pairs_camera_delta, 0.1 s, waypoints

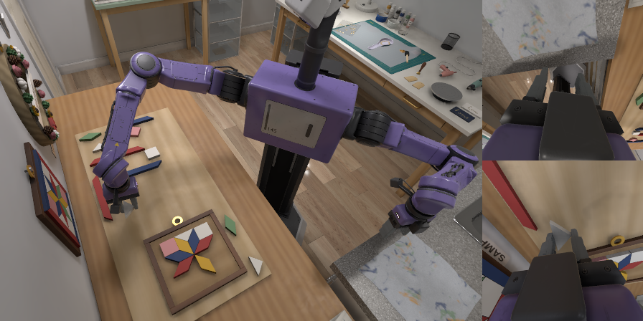R -375 152 950, -8 63 77, 93 -23 28, 33. L 452 208 841, -7 63 77, -98 9 -17, 55. Base. Camera 934, 7 -63 -77

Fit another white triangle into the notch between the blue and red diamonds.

R: position x=+64 y=+53 z=-37 rotation rx=-0.4 ry=+0.0 rz=-0.4 grip=-32 | L: position x=-1 y=+0 z=+0 rotation rx=+0.0 ry=+0.2 rz=+0.4 | base forward=+0 left=+0 turn_left=+0.0
